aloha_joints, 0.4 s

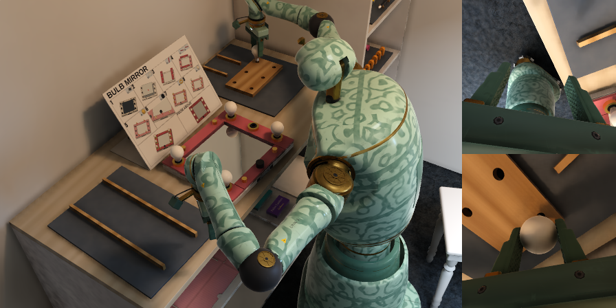R joints 116 75 -100 56 -123 111 -95, 494 -658 859, 0 1 -100, 64 -77 -1, 42. L joints 121 73 -87 127 146 -124 -52, 425 314 929, 1 0 -100, 49 -87 1, 72. Torso joints 172. Base. Camera 97 1177 2029, 21 -70 -68, -97 -24 -5
[2.107, 1.276, -1.514, 2.222, 2.553, -2.170, -0.904, 0.65, 2.030, 1.311, -1.737, 0.972, -2.150, 1.938, -1.663, 0.39, 0.172, 0.000, 0.000, 0.000]

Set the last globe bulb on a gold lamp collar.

[2.108, 1.276, -1.514, 2.222, 2.553, -2.170, -0.904, 0.65, 2.170, 1.416, -1.773, 1.404, -2.225, 2.068, -1.827, 0.30, 0.172, 0.000, 0.000, 0.000]
